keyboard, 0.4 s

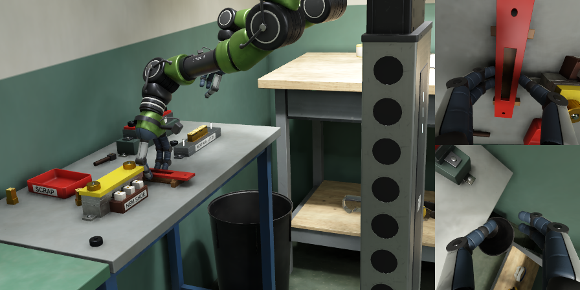R -60 409 1945, -47 82 32, -13 -43 90, 37, tips 0 -28 145, 12 27 147, -12 26 146. L -187 493 1400, -1 100 0, -46 0 -89, 35, tips 0 26 145, 12 -26 147, -12 -26 147. Base. Camera 519, -2 30 95, 100 6 0

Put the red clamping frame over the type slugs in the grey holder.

L> d19 r31 w74 e25 j6 x15
